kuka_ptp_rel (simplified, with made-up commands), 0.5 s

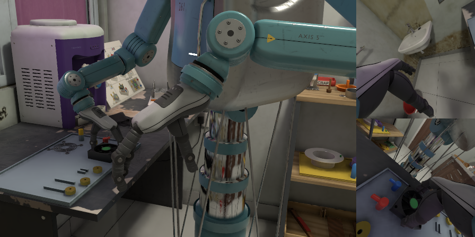R joints 17 28 -33 80 66 -90 -111, 298 -203 738, 0 0 -100, -66 75 0, 75, tips 15 2 125, 24 91 125, 6 91 125. L joints -21 55 3 134 28 -64 38, 350 340 921, 0 0 -100, -100 0 0, 96, tips 15 12 123, 21 -106 124, 4 -106 125. Torso joints 381. Base. Camera 533 788 1163, -41 -86 -31, -90 43 2

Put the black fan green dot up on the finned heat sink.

R: PTP_REL {A1 -0.91, A2 2.97, A3 1.81, A4 8.53, A5 2.13, A6 -3.56, A7 5.55}
R: GRIP(59.8)
